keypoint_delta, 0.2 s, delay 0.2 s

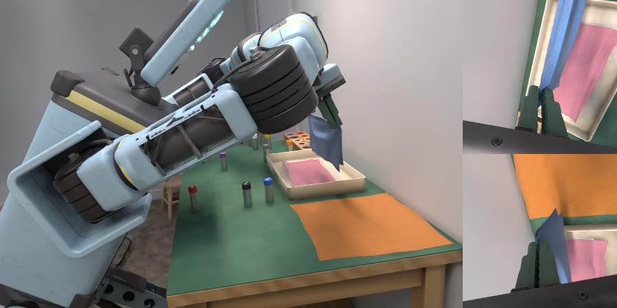R 222 170 770, 42 91 4, -90 42 -8, 2. L 207 171 974, 42 91 3, -90 42 -7, 7. Base. Camera 1178, -3 27 96, 99 11 0

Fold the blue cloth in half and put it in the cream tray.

R511511558506496499515493500 L512511557516493503507495502 B500500500
